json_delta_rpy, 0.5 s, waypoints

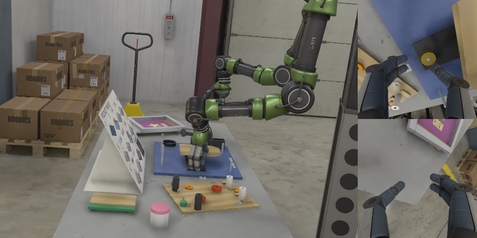R 523 -414 140, 46 -21 -86, 79 -35 50, 52, tips 0 -35 145, 12 34 146, -12 34 147. L 421 203 41, -1 0 -100, -18 -98 0, 42, tips 0 31 146, 12 -28 146, -12 -27 146. Base. Camera 102 1660 587, 26 -93 -24, -95 -29 8

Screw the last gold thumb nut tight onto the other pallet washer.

{"right": {"position": {"x": -1.5, "y": -0.7, "z": 0.4}, "rotation": {"roll": 0.0, "pitch": -0.1, "yaw": 0.0}, "grip": 0.42, "thumb": {"thumb_x": 0.0, "thumb_y": -0.4, "thumb_z": -0.1}, "index": {"index_x": 0.0, "index_y": 0.2, "index_z": -0.1}, "middle": {"middle_x": 0.0, "middle_y": 0.5, "middle_z": 0.0}}, "left": {"position": {"x": 11.3, "y": 24.1, "z": 0.2}, "rotation": {"roll": 0.1, "pitch": -0.1, "yaw": 0.0}, "grip": 0.31, "thumb": {"thumb_x": 0.0, "thumb_y": -3.7, "thumb_z": -0.3}, "index": {"index_x": 0.0, "index_y": -0.1, "index_z": -0.1}, "middle": {"middle_x": 0.0, "middle_y": -0.3, "middle_z": 0.0}}, "base": {"forward": 0.3, "left": -0.1, "turn_left": 0.0}}
